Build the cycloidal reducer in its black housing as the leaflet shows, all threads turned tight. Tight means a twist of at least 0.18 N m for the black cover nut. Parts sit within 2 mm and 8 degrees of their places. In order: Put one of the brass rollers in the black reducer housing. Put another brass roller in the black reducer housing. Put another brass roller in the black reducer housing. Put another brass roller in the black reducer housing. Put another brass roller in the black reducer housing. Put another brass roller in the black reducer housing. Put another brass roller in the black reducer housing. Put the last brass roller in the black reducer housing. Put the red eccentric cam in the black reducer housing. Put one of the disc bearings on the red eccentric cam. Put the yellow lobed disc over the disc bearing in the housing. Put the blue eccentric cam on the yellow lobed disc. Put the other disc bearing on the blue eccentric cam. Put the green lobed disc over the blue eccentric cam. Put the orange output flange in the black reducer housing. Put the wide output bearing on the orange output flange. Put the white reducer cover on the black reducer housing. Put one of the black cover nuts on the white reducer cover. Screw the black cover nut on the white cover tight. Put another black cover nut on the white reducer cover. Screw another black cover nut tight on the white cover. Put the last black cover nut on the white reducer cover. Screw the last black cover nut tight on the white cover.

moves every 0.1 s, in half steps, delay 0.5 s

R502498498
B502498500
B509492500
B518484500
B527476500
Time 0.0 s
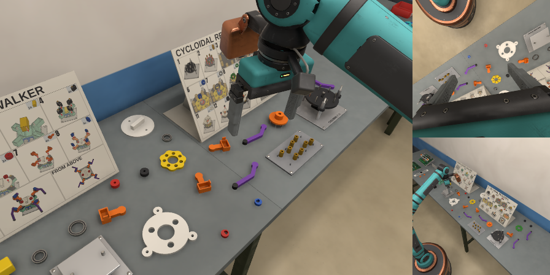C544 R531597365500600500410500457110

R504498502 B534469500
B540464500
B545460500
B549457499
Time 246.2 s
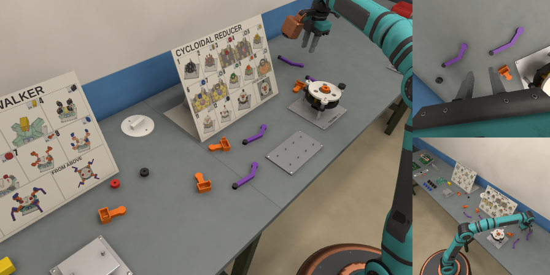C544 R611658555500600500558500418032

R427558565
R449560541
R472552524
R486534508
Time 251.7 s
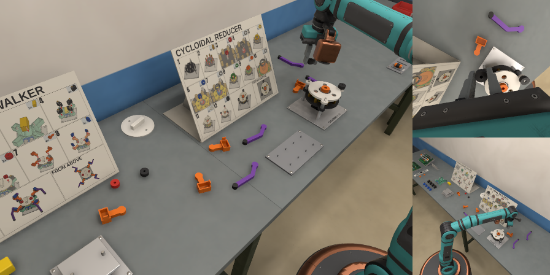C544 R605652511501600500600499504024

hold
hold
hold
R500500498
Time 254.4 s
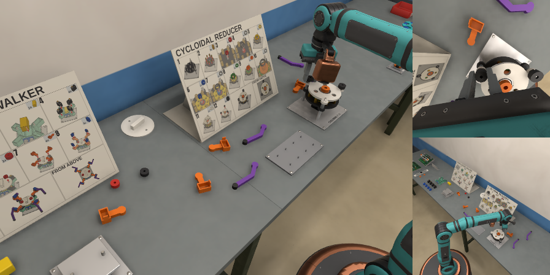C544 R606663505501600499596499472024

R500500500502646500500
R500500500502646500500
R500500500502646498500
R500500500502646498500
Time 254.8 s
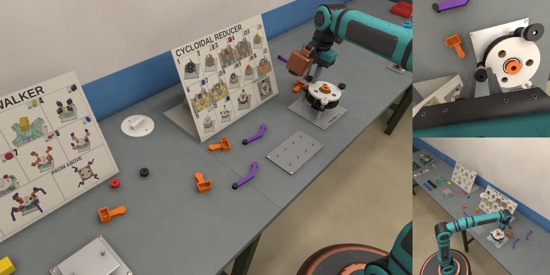C544 R606663505501600499546499411024

R500500502502646498500
R500500502502646498500
R500500502502646498500
R502500502502646498500
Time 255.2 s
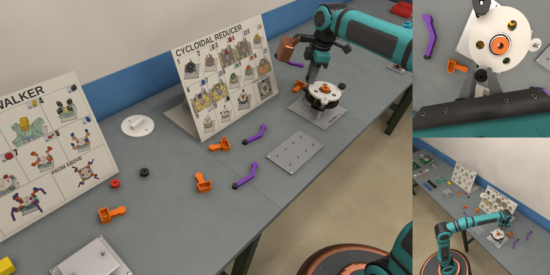C544 R606663504500600499476499403024

R502500502502646496500
R502500502502646496500
R502500502502646496500
R502500502502646496500
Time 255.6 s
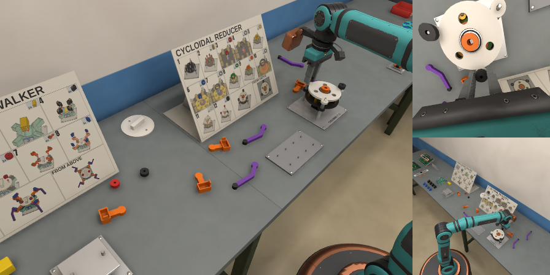C544 R606663504500600498413499452024

R502498502502646496500
R502498502502646496500
R502498502502646498500
R502498502500646498500
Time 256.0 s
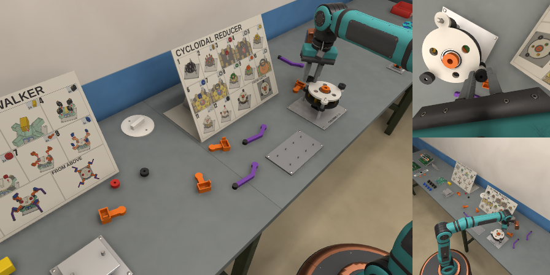C544 R606663504500600499409500541024

R502498500500646498500
R504498500500646498500
R504498500500646498500
R504498500500638498500
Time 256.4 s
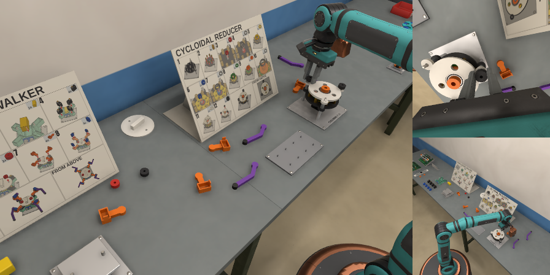C544 R605663504500600499468501595024

R502498500500600498500
R502498500500556498500
hold
hold
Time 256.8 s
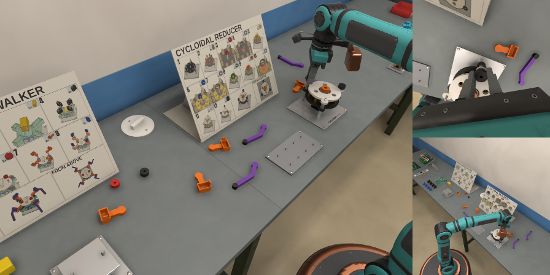C544 R605663505500600499547500588024

hold
hold
R502498500500456500510
R502498500500412500508
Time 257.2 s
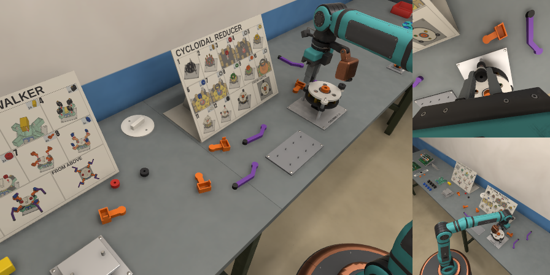C544 R606663505500600499580500560024

R502498500500374500500
R502498498500362500500
R502498498500360500500
R500498498500358500500
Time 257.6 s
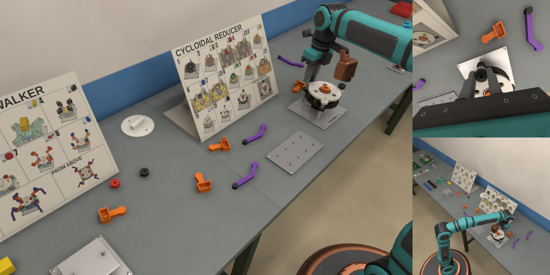C544 R606663505500600499574501568035

R500498498500358500500
R500496498500358502500
R500496496500358502500
R502496498500358502500
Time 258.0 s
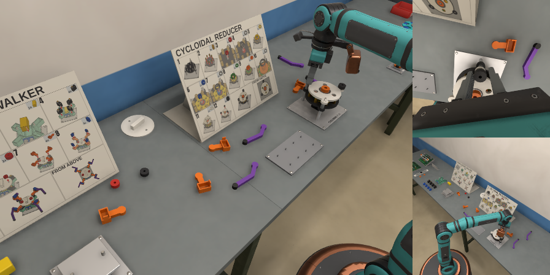C544 R606663505501600499516501599032

R500498498500358502500
R500498498500358502500
R500498498500358502500
R502498498500358502500
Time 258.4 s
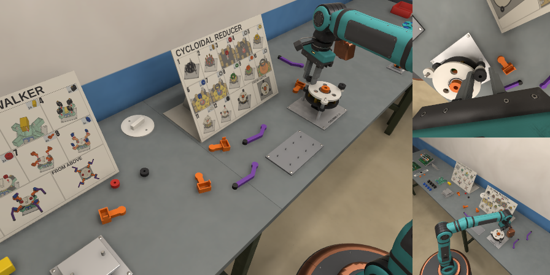C544 R606663505501600499432501573032

R502498498500358502500
R502498498500358502500
R500498498500358502500
R500498498500358502500
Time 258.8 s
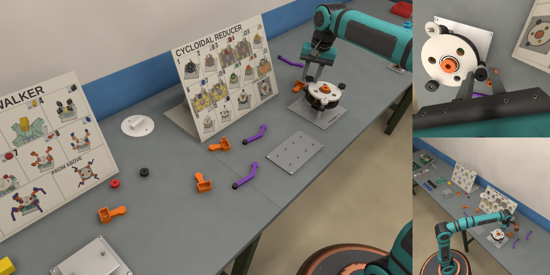C544 R606663505501600499400501502032

R500498498500358500500
R500498498500358500500
R500496498500360500500
R500496498498360500500
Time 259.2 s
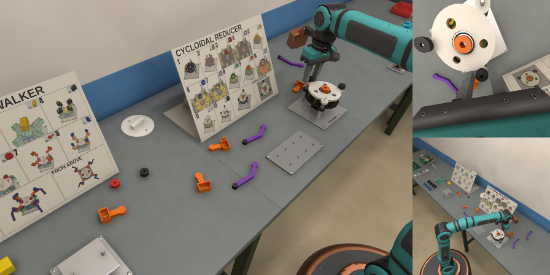C544 R606663505501600499430500429032

R502498498498358500500
R502498498498358500500
R502498498498358502500
R500498498498366502500
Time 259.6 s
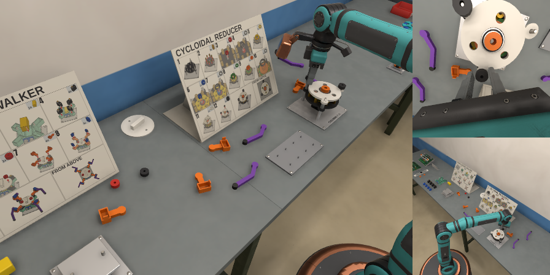C544 R606663505501600500492500400032

R500498498498402500500
hold
R500498498500480500500
hold
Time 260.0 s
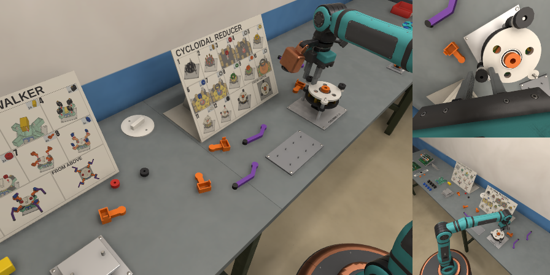C544 R606663505501600500574499432032

hold
hold
R500496500500546500468
R500496500500590498500
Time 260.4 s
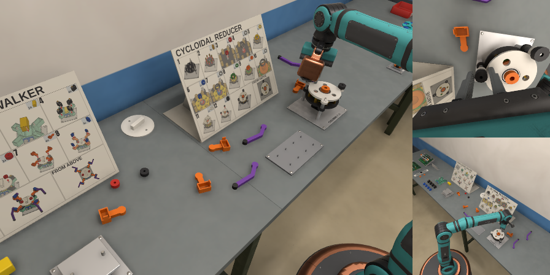C544 R606663505501600499592499460032

R500498498500626498500
R500498498502638498500
R500498500502642500500
R500498500502642500500
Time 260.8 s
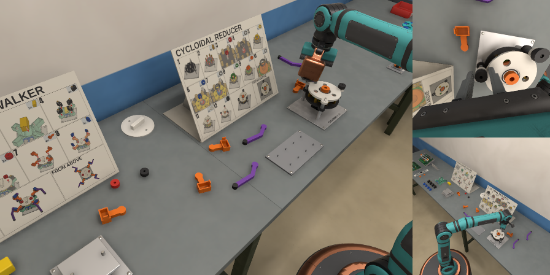C544 R606663505500600499587499450025

R500496500502642500500
R500496500502642498500
R500496500502642498500
R500496502502642498500
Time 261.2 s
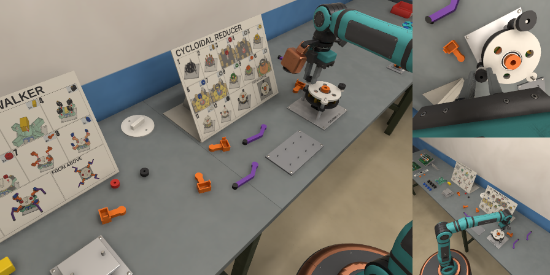C544 R606663505501600499537499407025

R500496502504642498500
R500496502504642498500
R500496502504644498500
R500496502504644498500
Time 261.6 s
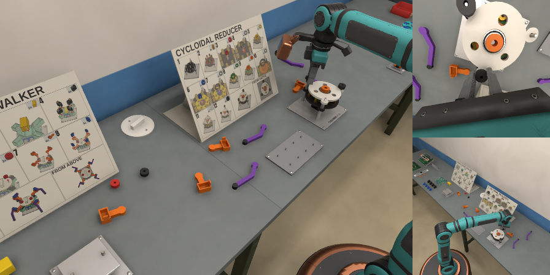C544 R606663504501600498459499409025

R502496502502642498500
R502496502502642498500
R502496502502642496500
R502496502502642496500
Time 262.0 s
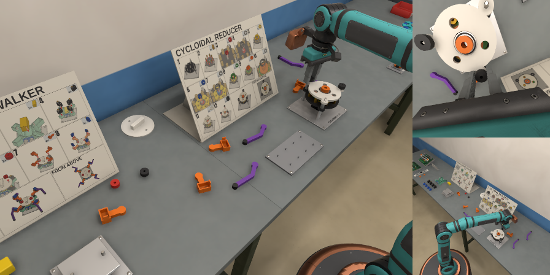C544 R606663504500600499403500476025

R502496502502642496500
R502496502502642498500
R504496502500642498500
R504496502500642498500
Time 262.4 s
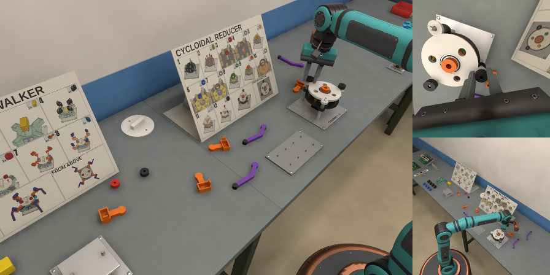C544 R605663504500600499416500554025

R504496502500642498500
R504496500500642498500
R504496500500642498500
R504496500500636498500
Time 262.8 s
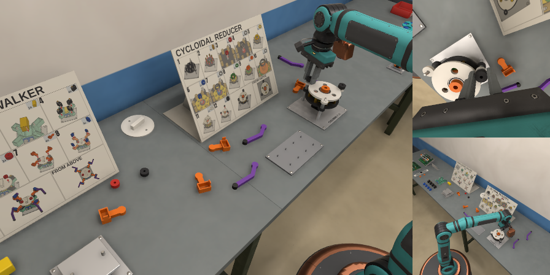C544 R605663504500600499470501596024

R504496500500598498500
R504496500500554498500
hold
hold
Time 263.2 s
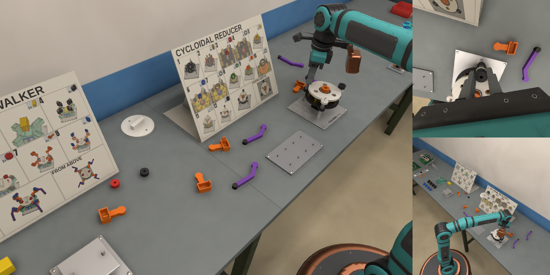C544 R605663505500600499548501588024

hold
hold
R502496500500456498510
R502496500500410498508
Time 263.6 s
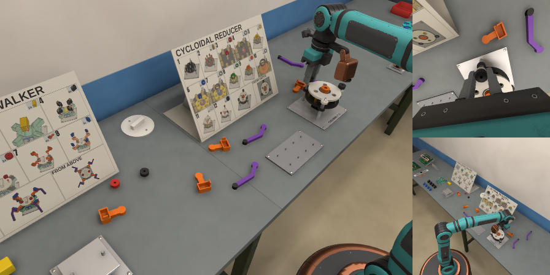C544 R605663505500600499581500559024

R502496498500374500500
R502498498500360500500
R502498498500358500500
R500498498500356500500
R500498498500358500500
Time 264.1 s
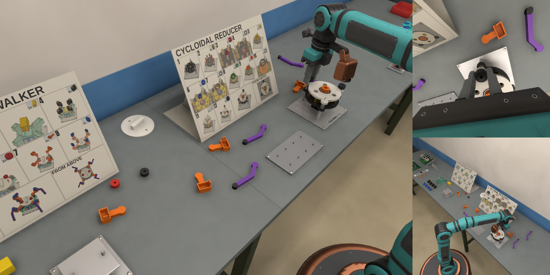C544 R606663505500600499574500567033

R500498498500358502500
R500496498500358502500
R500496498500356502500
R500498498500356500500
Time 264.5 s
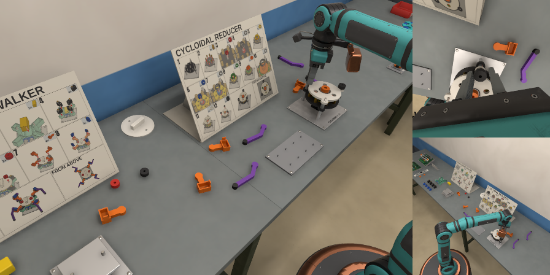C544 R606663505501600499506501600032

R502498498500358500500
R502498498500358502500
R502498498500358502500
R500498498500358502500
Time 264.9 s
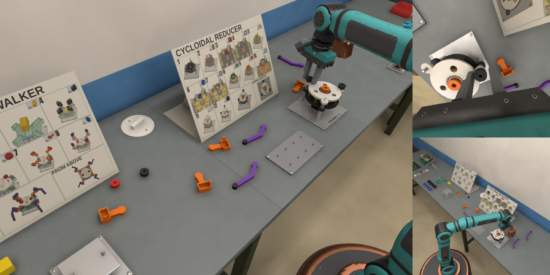C544 R606663505501600499432501573032

R500498498500358500500
R500498498500358500500
R500496498498356500500
R502496498498356502500
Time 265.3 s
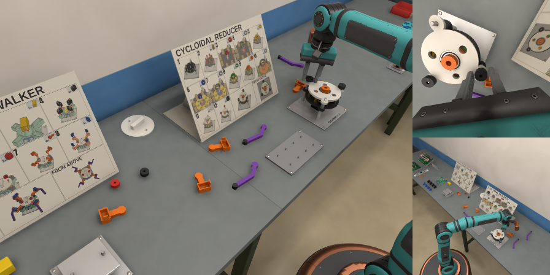C544 R606663505501600499400501501032

R500498498498356502500
R502498498498358502500
R500498498500358500500
R500498498500358500500
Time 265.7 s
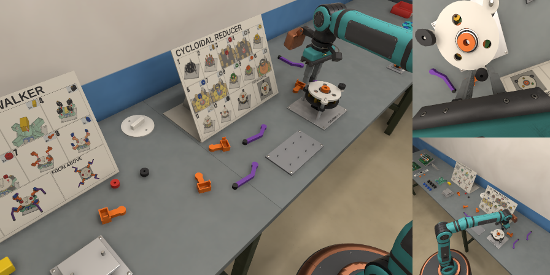C544 R606663505501600500431501428032

R500498498498358500500
R500498498498358500500
R500498498498364500500
R500498498498402500500
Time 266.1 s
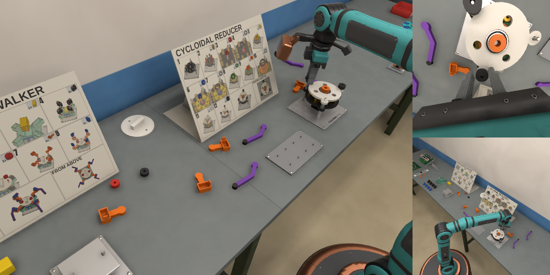C544 R606663505501600500505500400032

R502496498500446500500
R502498498500480500500
hold
R500498498
